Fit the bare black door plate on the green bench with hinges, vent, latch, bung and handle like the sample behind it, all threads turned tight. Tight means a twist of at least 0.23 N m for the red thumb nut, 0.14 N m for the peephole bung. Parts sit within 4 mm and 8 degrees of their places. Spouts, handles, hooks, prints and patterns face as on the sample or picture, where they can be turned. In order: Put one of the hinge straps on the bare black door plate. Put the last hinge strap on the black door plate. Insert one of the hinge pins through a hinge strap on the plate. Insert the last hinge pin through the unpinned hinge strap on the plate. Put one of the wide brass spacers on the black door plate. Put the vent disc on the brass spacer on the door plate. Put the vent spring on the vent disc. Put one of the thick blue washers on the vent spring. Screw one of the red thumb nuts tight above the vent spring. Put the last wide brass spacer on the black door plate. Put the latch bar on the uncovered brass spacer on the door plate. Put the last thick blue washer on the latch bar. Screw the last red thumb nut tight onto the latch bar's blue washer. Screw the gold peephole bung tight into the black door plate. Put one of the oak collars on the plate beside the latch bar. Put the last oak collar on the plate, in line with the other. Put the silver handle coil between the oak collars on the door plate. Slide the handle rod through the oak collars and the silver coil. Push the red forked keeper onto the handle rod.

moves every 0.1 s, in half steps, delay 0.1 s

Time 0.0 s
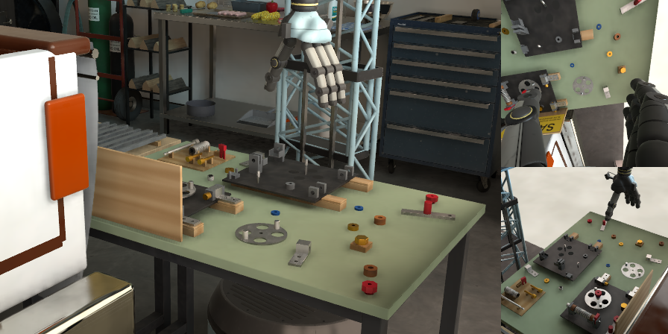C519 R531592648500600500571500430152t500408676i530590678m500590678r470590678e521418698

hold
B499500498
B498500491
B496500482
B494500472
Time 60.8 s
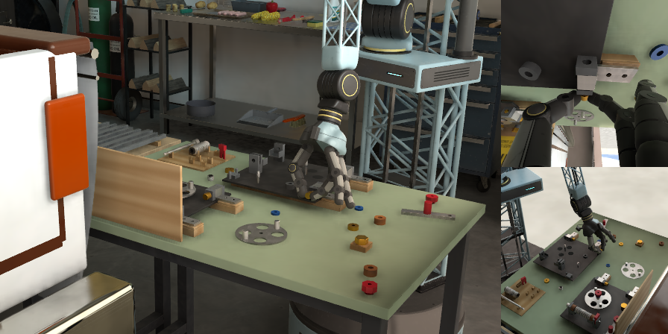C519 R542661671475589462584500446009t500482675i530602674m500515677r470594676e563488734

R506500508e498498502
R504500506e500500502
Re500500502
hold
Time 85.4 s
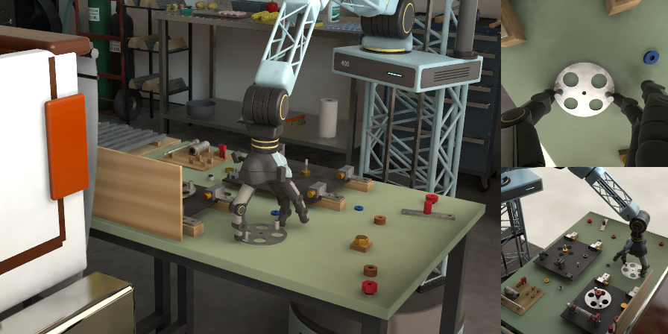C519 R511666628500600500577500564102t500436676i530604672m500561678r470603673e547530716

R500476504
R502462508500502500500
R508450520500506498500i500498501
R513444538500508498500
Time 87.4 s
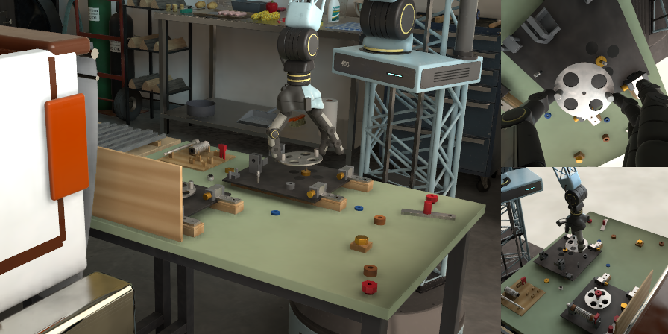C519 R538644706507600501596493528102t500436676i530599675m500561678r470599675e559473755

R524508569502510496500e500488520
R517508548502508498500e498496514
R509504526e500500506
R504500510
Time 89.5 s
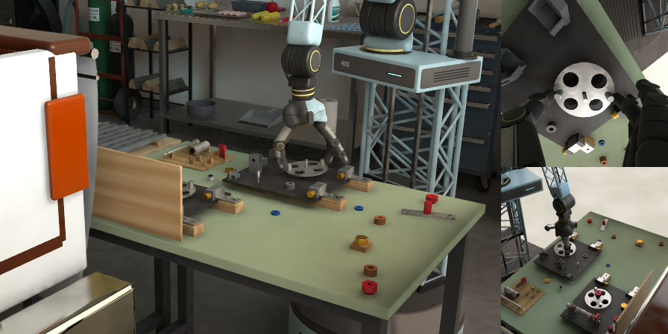C519 R542657718509599504597490522102t500436676i530599675m500561678r470599675e553479752

R500504502
hold
hold
hold
R500504500t500508500m500487500
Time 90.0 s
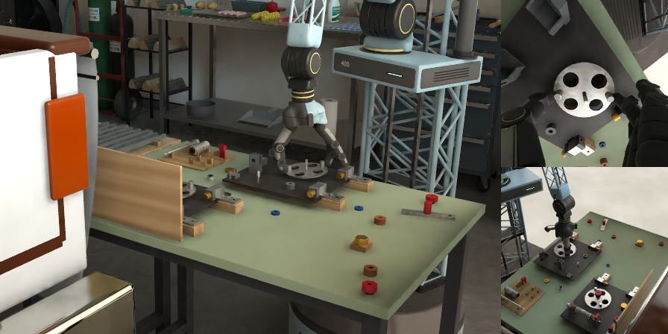C519 R542658718509600503597490522103t500436676i530599675m500562678r470599675e553479752

Rt500501500m500500501
R500496500t500499500m500501500
R500484500
R500472500500502498500
R498464502500508500500
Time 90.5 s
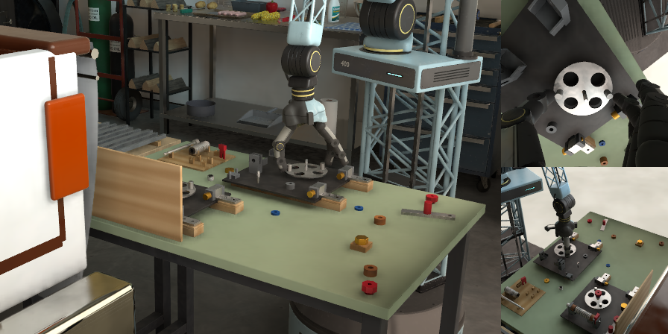C519 R542655718510599503597490521105t500435676i530599675m500563678r470599675e553477754

R496466502500516500500t500492500i500526482m500498500r500526482
R494474500500526500500t500495500m500495500
R490480500500532500500t500499500m500492500e516488506
R488486502500534500500t500503500m500490500
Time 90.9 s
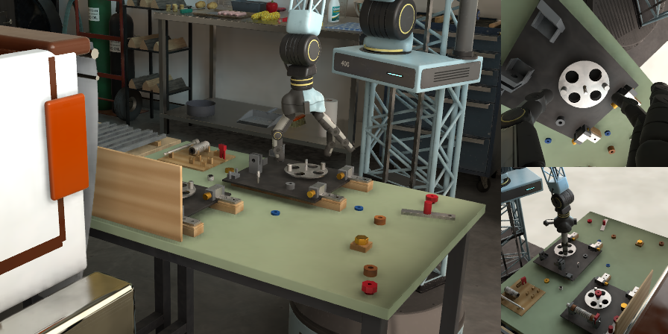C519 R540649718510600501599490503105t500430676i530622659m500559678r470622659e557473757

R486488502500536500500m500489500
R484490502500538500500t500506500m500488496
R484490502500538500500t500508500m500488491
R484492500500536502500t500511499m500489486
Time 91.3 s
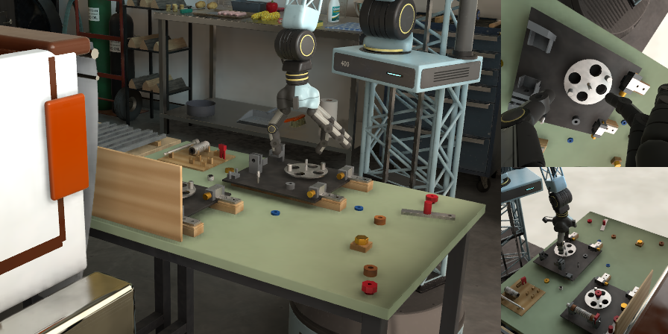C519 R537646718510599499596490475085t500435676i530624657m500543674r470625657e558471759

R484492500500536502500t500512500m500490486
R484492502502538500500t500511499m500490490
R484494502502538500500t500510498m500490495
R484496500500536502500t500510494m500491499
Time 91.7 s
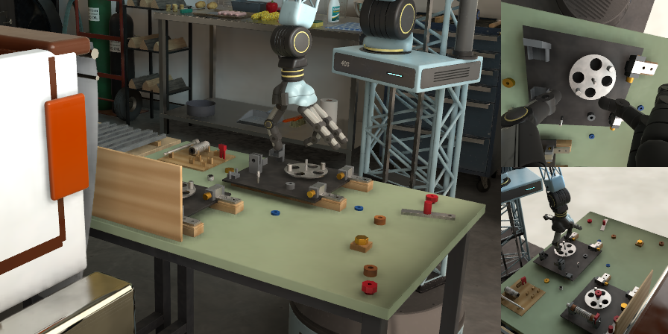C519 R533645718509600497585491449059t500448675i530624657m500531660r470625657e560471758

R482494502500536502500t500511489m500495500
R482494502500536500500t500511485m500496500e512498494
R482496502500536500500t500510487m500498500
R484496500500536500500t500510492
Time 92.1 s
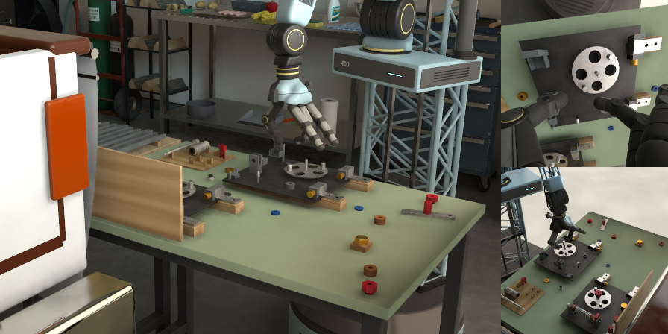C519 R529644718507600495568491427039t500463661i530624657m500525660r470625657e562470758

R484496502500538502500t500508497
R482496502500538502500t500507500
R484498502500536500500t500502502
R482498502502536500500t500504501
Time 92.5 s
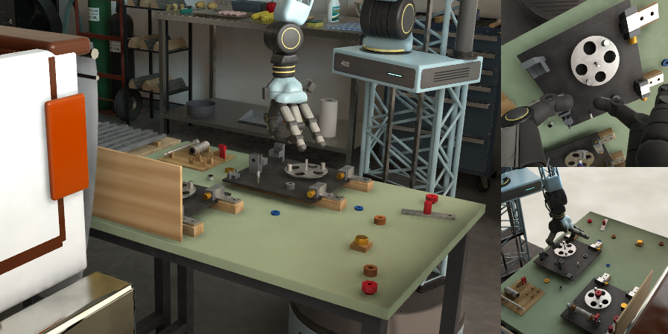C519 R526643718505600493544492411030t500471658i530624657m500524660r470625657e563470757

R482498502502536500500t500503500
R484498500500536502500
R484498502500538502500
R482498502500538500500
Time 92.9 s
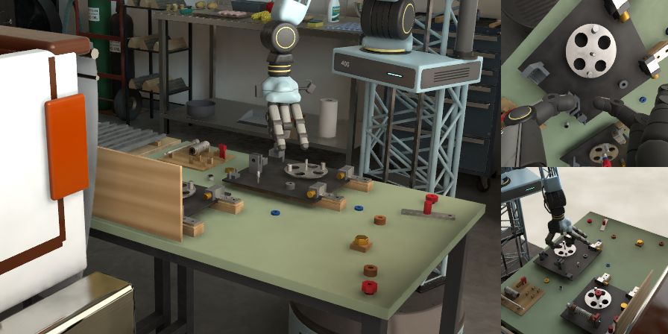C519 R522642719502600493517493402028t500473658i530624657m500524660r470625657e566471754

R482498500500536500500e514506482
R482500502502536500500e517506478
R484500502502536500500e512506482
R482500502500536500500e510506484
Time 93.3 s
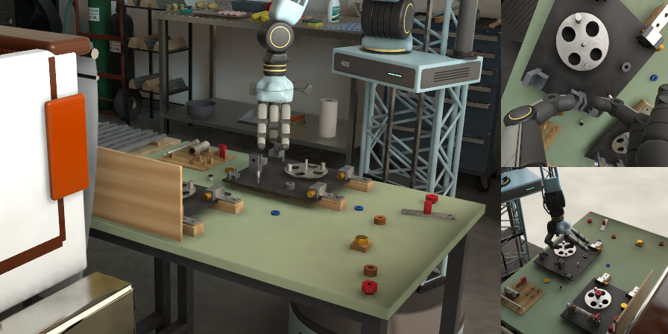C519 R517642719500600493486493401028t500473658i530624657m500524660r470625657e568472751

R482500502500538500500e512508482
R484500500502538500500e512508482
R484500500502536500500e512508482
R482500502500536500500e512508480
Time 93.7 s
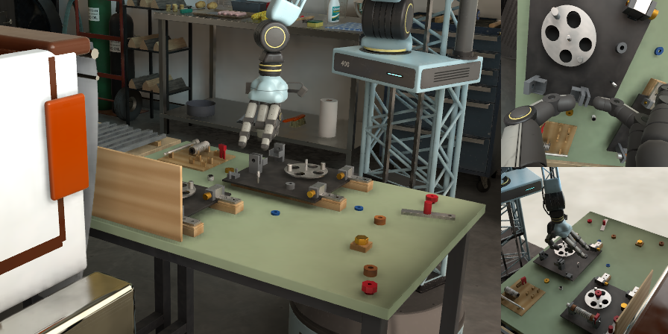C519 R514642719499600494461494408028t500473658i530624657m500524660r470625657e570474747

R484500500500536500500e510510480
R482502500502536502500
R482502502502538500500
R484502502500538500500
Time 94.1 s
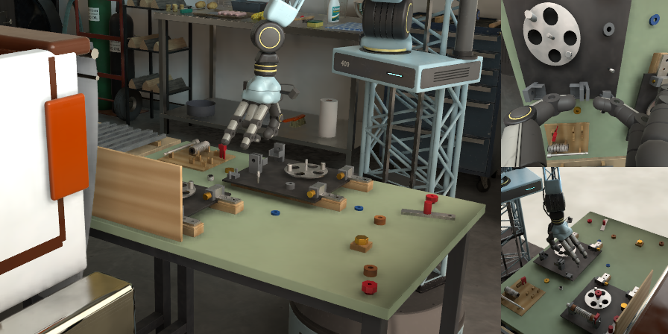C519 R510643719497600495437495423028t500473658i530624657m500524660r470625657e573476742

R484502500500536500500
R482502500500536500500
R482502500500536500500
R482502502500536500500
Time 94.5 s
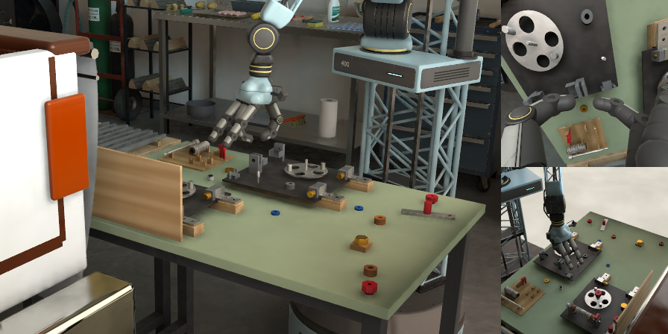C519 R506643719496600496418495444028t500473658i530624657m500524660r470625657e574479738

R484502502500536500500
R482504500502538500500e515522470
R482504500502538500500e515524468
R484504500500536500500e511520476
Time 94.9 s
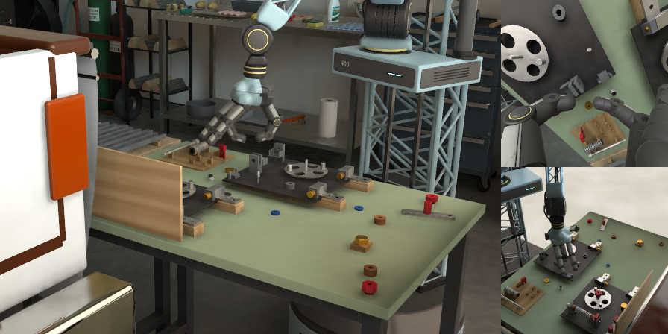C519 R502644719496600498405495469028t500473658i530624657m500524660r470625657e576483733

R484504500500536500500
R482502502500536500500
R484504500500536500500
R484506502500536500500
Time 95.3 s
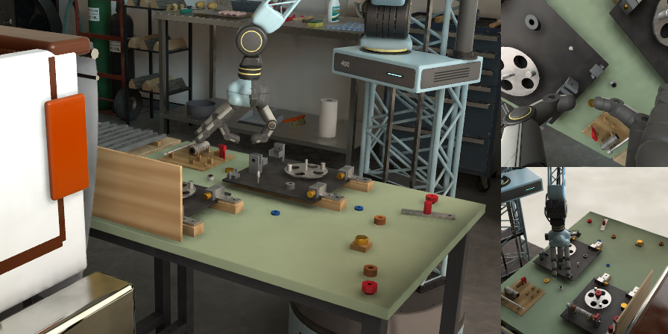C519 R499645719496600499400496497028t500473658i530624657m500524660r470625657e578488728

R484506500500538500500
R482506500500538500500
R482504500500536500500e503526478
R484506502500536498500e503526478
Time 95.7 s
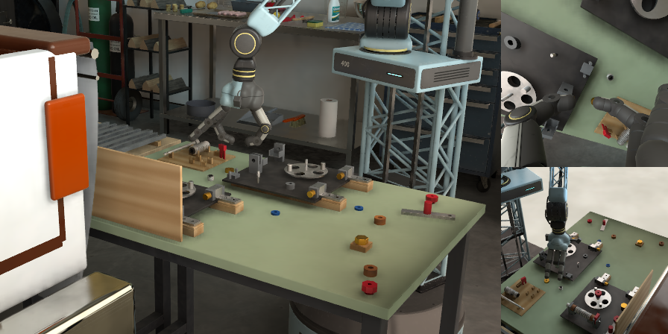C519 R495646719496600501403496526028t500473658i530624657m500524660r470625657e578493724

R484506500500536500500e500526480
R484506502500536500500e500524480
R484506500498538500500e498524482
R484508500500538500500
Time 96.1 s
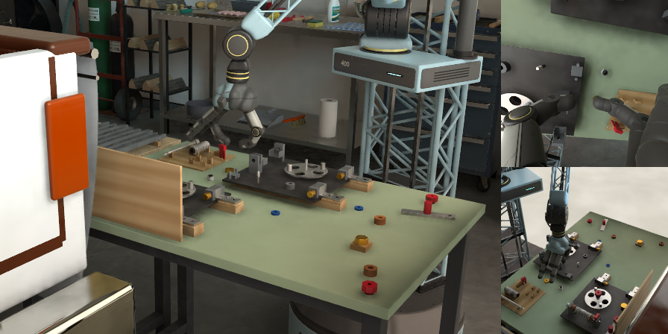C519 R492647719497600501415497552028t500473658i530624657m500524660r470625657e578498719

R484508500500536500500
R484508502500536500500
R482508502498536500500
R484510500498536500500
